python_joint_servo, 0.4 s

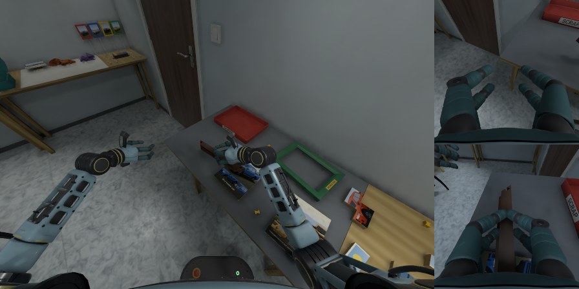R joints 11 6 -20 106 37 -62 60, 536 -5 95, 53 65 -54, 78 -63 0, 0, tips 19 -6 131, 19 7 131, -19 18 131, -19 -20 131. L joints -3 48 -1 107 56 -42 80, 562 325 91, 78 -29 -56, -34 -94 0, 43, tips 19 30 131, 19 -30 131, -19 -30 131, -19 30 131. Torso joints 694. Base. Head 0 48. Camera 132 1 592, 67 0 -74, 0 -100 0
right.servo_j([0.187, 0.106, -0.343, 1.844, 0.644, -1.084, 1.051])
right.gripper.move(0.000)
right.move_thumb(0.019, -0.006, 0.131)
right.move_index(0.019, 0.007, 0.131)
right.move_middle(-0.019, 0.018, 0.131)
right.move_ring(-0.019, -0.020, 0.131)
left.servo_j([-0.057, 0.830, -0.023, 1.868, 0.979, -0.728, 1.396])
left.gripper.move(0.043)
left.move_thumb(0.019, 0.030, 0.131)
left.move_index(0.019, -0.030, 0.131)
left.move_middle(-0.019, -0.030, 0.131)
left.move_ring(-0.019, 0.030, 0.131)
torso.move(0.694)
base.move(0.000, 0.000, 0.000)
head.move(0.001, 0.836)

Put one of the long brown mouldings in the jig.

right.servo_j([0.136, 0.165, -0.318, 1.908, 0.737, -1.111, 0.997])
right.move_thumb(0.019, -0.003, 0.130)
right.move_index(0.019, 0.002, 0.129)
right.move_middle(-0.019, 0.015, 0.130)
right.move_ring(-0.019, -0.015, 0.130)
left.servo_j([-0.056, 0.829, -0.023, 1.868, 0.978, -0.729, 1.397])
left.gripper.move(0.044)
left.move_index(0.019, -0.031, 0.132)
left.move_middle(-0.019, -0.031, 0.132)
left.move_ring(-0.019, 0.031, 0.132)
head.move(0.004, 0.837)
